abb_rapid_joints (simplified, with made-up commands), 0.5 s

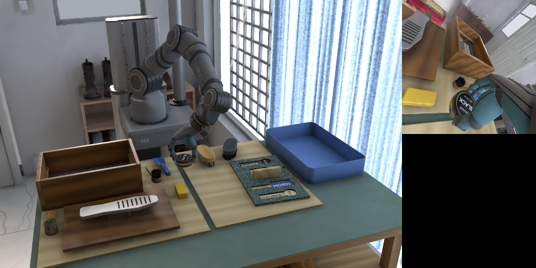R joints -35 44 -31 80 -4 88 136, 471 27 93, 1 0 -100, -62 -78 0, 47, tips 13 10 104, 18 69 105, 3 70 105. Torso joints 509. Base. Camera 1516 -239 659, -87 27 -41, 31 95 -3
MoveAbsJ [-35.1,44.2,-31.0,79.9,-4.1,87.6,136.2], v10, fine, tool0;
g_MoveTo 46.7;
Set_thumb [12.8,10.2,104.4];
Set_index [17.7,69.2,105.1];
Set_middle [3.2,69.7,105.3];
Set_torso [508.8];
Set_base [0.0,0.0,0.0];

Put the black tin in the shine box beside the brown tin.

MoveAbsJ [-27.5,32.3,-38.4,88.7,-12.0,85.0,123.3], v300, fine, tool0;
g_MoveTo 32.1;
Set_thumb [13.5,23.9,102.6];
Set_index [17.1,59.1,104.3];
Set_middle [3.4,64.8,104.5];
Set_base [0.1,0.1,0.0];
